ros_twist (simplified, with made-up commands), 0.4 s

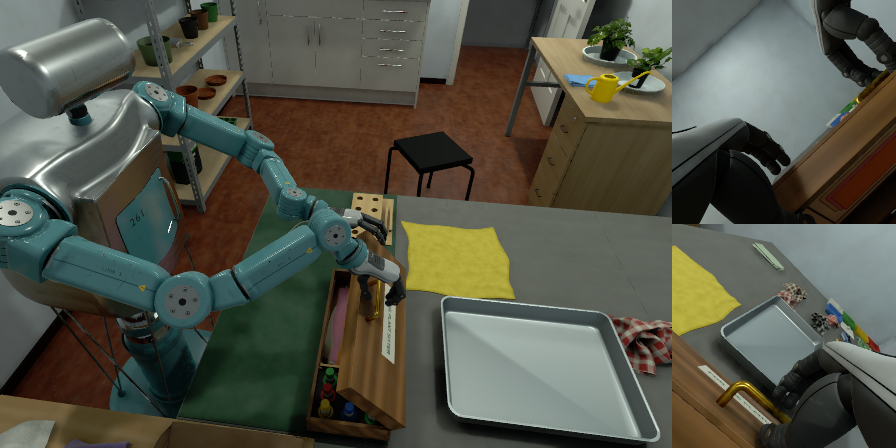R 683 -93 211, 1 0 -100, 100 0 1, 28, tips 15 25 124, 21 68 126, 4 68 125. L 652 83 194, 65 -7 -76, -75 8 -65, 57, tips 15 -11 124, 21 -83 125, 4 -83 125. Base. Camera 666 -685 927, -10 75 -66, 99 13 0

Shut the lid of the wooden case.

right_twist: {linear: {x: 0.000, y: 0.001, z: -0.010}, angular: {x: 0.00, y: 0.00, z: 0.00}}
right_gripper: {position: 0.028}
right_thumb: {thumb_x: 0.000, thumb_y: 0.000, thumb_z: 0.000}
right_index: {index_x: 0.000, index_y: 0.000, index_z: 0.000}
right_middle: {middle_x: 0.000, middle_y: 0.000, middle_z: 0.000}
left_twist: {linear: {x: 0.000, y: 0.000, z: 0.000}, angular: {x: 0.00, y: 0.00, z: 0.00}}
left_gripper: {position: 0.057}
left_thumb: {thumb_x: 0.001, thumb_y: 0.002, thumb_z: 0.002}
left_index: {index_x: 0.000, index_y: 0.000, index_z: 0.000}
left_middle: {middle_x: 0.000, middle_y: 0.000, middle_z: 0.000}
cmd_vel: {linear: {x: 0.000, y: 0.000}, angular: {z: 0.000}}
